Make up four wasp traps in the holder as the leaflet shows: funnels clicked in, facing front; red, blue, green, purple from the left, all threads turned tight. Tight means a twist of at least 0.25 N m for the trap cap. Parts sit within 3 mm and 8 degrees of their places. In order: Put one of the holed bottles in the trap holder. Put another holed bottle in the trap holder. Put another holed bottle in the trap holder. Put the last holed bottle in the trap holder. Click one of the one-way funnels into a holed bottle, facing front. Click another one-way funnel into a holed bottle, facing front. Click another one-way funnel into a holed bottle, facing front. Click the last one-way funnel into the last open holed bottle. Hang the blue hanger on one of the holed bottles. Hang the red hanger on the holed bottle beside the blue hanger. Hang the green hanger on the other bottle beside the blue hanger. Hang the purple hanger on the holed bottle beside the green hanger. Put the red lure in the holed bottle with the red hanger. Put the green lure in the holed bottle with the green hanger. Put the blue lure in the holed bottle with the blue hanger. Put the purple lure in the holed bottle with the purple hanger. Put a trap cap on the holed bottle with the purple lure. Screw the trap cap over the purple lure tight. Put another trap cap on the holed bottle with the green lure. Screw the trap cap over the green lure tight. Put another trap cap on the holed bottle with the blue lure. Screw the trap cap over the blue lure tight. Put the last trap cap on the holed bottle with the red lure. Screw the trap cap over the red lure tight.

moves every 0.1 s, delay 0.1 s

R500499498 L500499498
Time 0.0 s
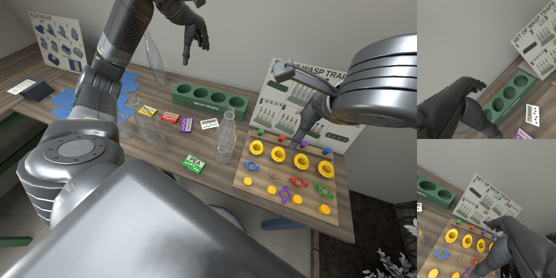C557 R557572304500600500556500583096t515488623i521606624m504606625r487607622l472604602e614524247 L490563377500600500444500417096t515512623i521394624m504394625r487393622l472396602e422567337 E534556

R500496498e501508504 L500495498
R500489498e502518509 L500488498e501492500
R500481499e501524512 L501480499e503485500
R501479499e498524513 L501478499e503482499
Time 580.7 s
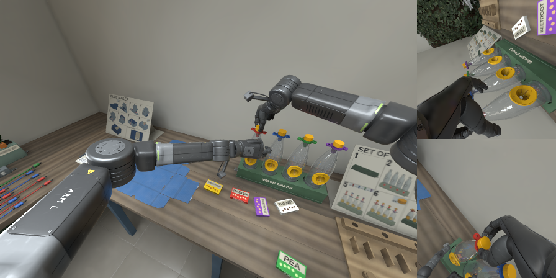C537 R556585386500600501509499600023t516529624i524567625m506567625r490543556l478542551e601539297 L551603373536537586408500539086t515504624i523403626m506403625r490460566l479461559e442564312 E500536

Rt500508498i499495499m500497499
Rt500499500i500499500m500499500
Ri500501500m500501500
Rt500499500i500502500m500502500
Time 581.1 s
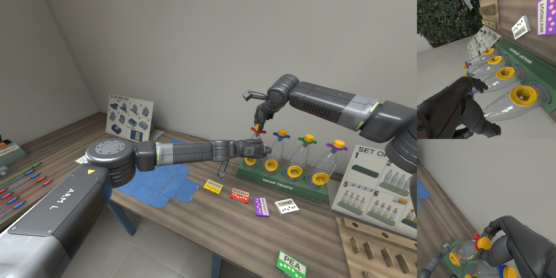C537 R556585387500600500509500600024t515528624i523567625m506567625r490543556l478542551e600539298 L551603373536537586408500539086t515504624i523403626m506403625r490460566l479461559e442564312 E500536

Rt500499500i500503500m500503500
Rt500498500i500503500m500503500
Rt500491500i500508500m500508500r500498504l501499503
Rt500491500r500499504
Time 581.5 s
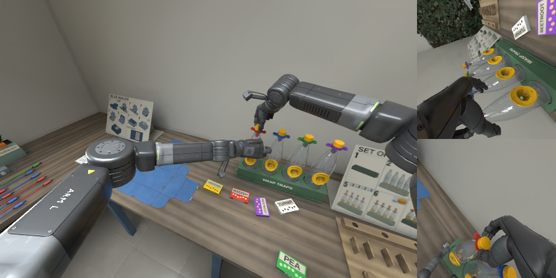C537 R556585387500600500509500600029t515526624i524570625m506570625r490543556l478542551e600539298 L551603373536537586408500539086t515504624i523403626m506403625r490460566l479461559e442565312 E500536

Rr500498507l501498506
hold
R499499499r500500503l500500503
Rt500499500m501500500r500500502l500500502
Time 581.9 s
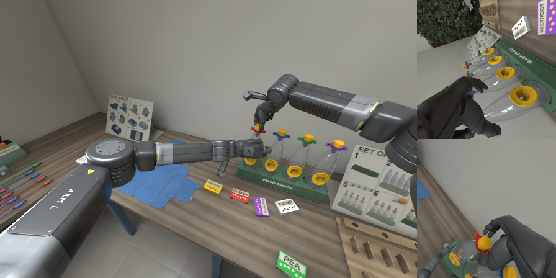C537 R556585387500600500509500600045t515517624i524577626m506577625r490541563l479539557e600539298 L551603373536537586408500539086t515504624i523403626m506403625r490460566l479461559e442564312 E500536

Rr500500502
hold
Rr500500502l501500501
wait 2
R499498499500507500500t500497500i500503500m500503500
R499498499500514500500
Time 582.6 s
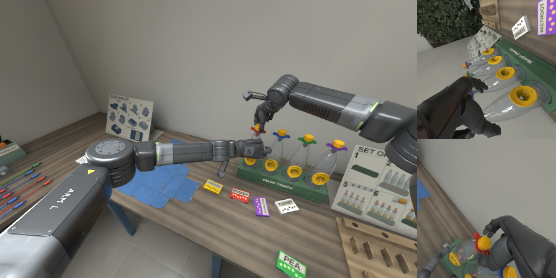C537 R556585387500600500509500600045t515517624i524577626m507577625r490541566l479539559e600539298 L551603373536537586408500539086t515504624i523403626m506403625r490460566l479461559e442564312 E500536

R498497500500519500500t500497500e487493506
R499497500500520500500t500499500i500500499
R499498500500520500500i500499500
R499500499500519500500t500501500
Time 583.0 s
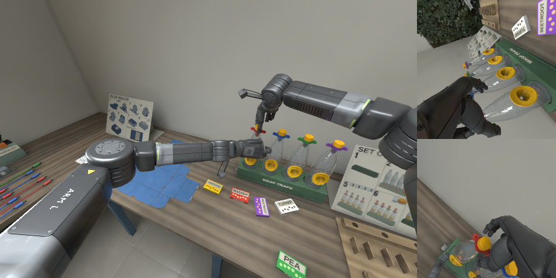C537 R556584387500600500530500595051t515514624i524580625m507580625r490541566l479539559e597537300 L551603373536537586408500539086t515504624i523403626m506403625r490460566l479461559e442565312 E500536

R499501499500516500500
R499503499500513500500
R499507499500508499500
R499508499
